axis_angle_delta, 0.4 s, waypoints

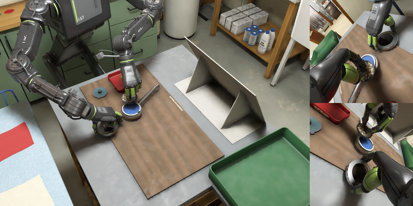R 563 -305 31, -1 -1 -100, 28 96 -1, 85, tips 15 -3 124, 23 97 125, 6 97 125, -10 43 56, -22 42 51. L 542 -154 89, 0 0 -100, -88 47 0, 9, tips 15 -34 124, 24 -58 125, 6 -58 125, -10 -40 60, -21 -40 54. Base. Camera 1243 -719 1001, -47 49 -73, 72 69 0

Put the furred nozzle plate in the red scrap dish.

right position: 0.0 0.1 0.0; gripper: 7.0; thumb: 0.0 2.1 0.1; index: -0.2 -1.1 0.1; middle: 0.1 -1.1 0.0; ring: 0.0 0.0 0.0; little: 0.0 0.0 0.0
left position: -7.7 5.1 0.2; rotation: 0.54 0.84 -0.05 0.3; gripper: 0.0; thumb: 0.2 -1.7 -0.5; index: -0.2 0.9 -0.3; middle: 0.0 0.7 -0.3; ring: -0.1 -0.2 -0.4; little: 0.0 -0.2 -0.3
base: 0.0 0.0 0.0
